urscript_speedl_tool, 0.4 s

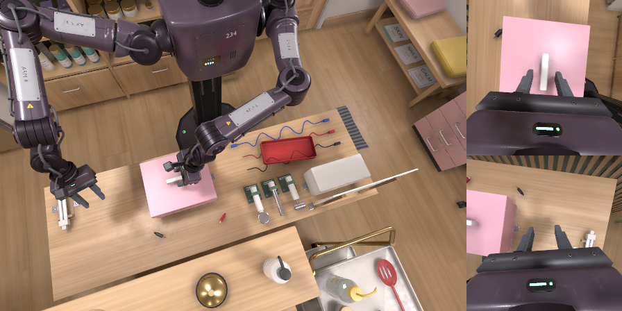R -406 841 133, 24 89 -39, -85 0 -52, 42. L -149 901 226, -45 88 -14, -30 0 95, 45. Base. Camera 1035, 5 94 33, 100 -5 0

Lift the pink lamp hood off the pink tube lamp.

speedl(in_tool([0.000, 0.000, 0.000, 0.00, 0.00, 0.00]), a=5) # right
rq_move(157) # right
speedl(in_tool([0.000, 0.002, 0.046, 0.00, 0.00, 0.00]), a=5) # left
rq_move(151) # left
set_base([0.000, 0.000, 0.000])
